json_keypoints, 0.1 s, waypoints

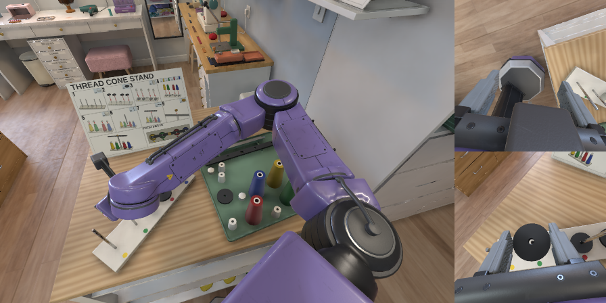R 492 -13 179, 66 21 -72, 31 -95 0, 56. L 427 278 228, 0 0 -100, 56 -83 0, 94. Base. Camera 109 -53 641, 50 -45 -74, -67 -74 0
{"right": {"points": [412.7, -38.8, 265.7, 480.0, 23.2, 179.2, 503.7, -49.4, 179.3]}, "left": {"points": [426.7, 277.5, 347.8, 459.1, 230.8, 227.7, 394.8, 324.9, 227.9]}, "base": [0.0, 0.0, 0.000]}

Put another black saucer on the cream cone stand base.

{"right": {"points": [413.1, -40.1, 257.9, 482.2, 17.8, 172.1, 503.2, -45.2, 172.2]}, "base": [0.2, 0.0, 0.000]}
